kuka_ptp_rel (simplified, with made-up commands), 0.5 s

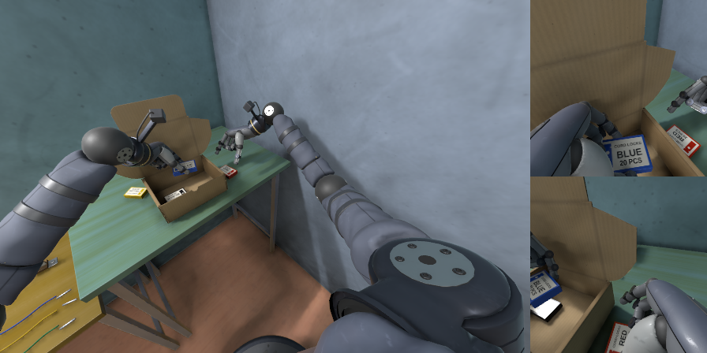R joints 57 34 -20 70 81 -83 10, 649 -228 85, -20 62 -76, 95 30 0, 60, tips 15 -4 124, 15 98 126, 6 43 74, -10 40 66, -21 40 59. L joints 73 13 -57 86 -133 75 -106, 630 -77 114, 0 -53 -85, -100 -2 1, 28, tips 15 -16 124, 15 -72 125, 6 -45 63, -10 -43 56, -22 -42 51. Torso joints 554. Base. Camera 121 -48 445, 64 -42 -65, -55 -83 0

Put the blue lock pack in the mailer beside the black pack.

R: PTP_REL {A1 2.06, A2 -0.97, A3 -0.33, A4 -8.37, A5 0.59, A6 -0.25, A7 -7.04}
R: GRIP(59.0)
L: PTP_REL {A1 2.48, A2 -3.45, A3 -4.08, A4 -4.76, A5 -1.03, A6 -2.53, A7 3.58}
L: GRIP(12.6)
